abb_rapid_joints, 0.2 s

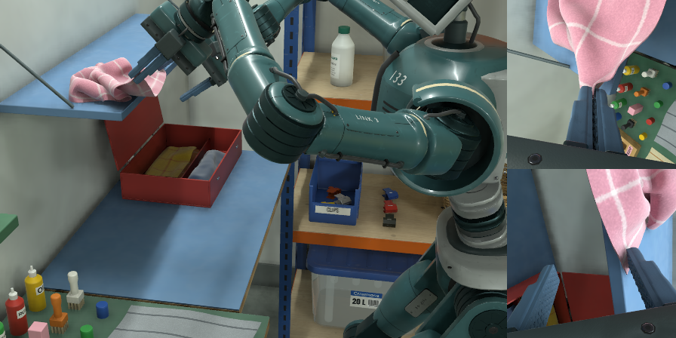R joints 121 26 -107 108 -120 67 -4, 560 -43 361, 82 9 -57, 56 7 82, 67. L joints 112 43 -79 103 -109 88 -31, 553 180 443, 74 0 -68, -68 0 -74, 2. Torso joints 381. Base. Camera 151 1265 799, 17 -89 -42, -98 -19 0
T_ROB_R: MoveAbsJ [121.3,25.7,-106.8,107.8,-120.3,67.2,-3.7], vmax, fine, tool0;
T_ROB_R: g_MoveTo 67.1;
T_ROB_L: MoveAbsJ [112.0,43.1,-78.9,103.4,-109.4,87.8,-31.1], vmax, fine, tool0;
T_ROB_L: g_MoveTo 1.7;
Set_torso [381.5];
Set_base [0.0,0.0,0.0];

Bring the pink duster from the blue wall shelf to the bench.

T_ROB_R: MoveAbsJ [121.6,25.8,-107.0,107.4,-119.2,66.4,-4.8], vmax, fine, tool0;
T_ROB_R: g_MoveTo 66.3;
T_ROB_L: MoveAbsJ [112.0,43.1,-78.9,103.4,-109.4,87.8,-31.0], vmax, fine, tool0;
T_ROB_L: g_MoveTo 0.0;
Set_base [0.0,0.1,0.0];
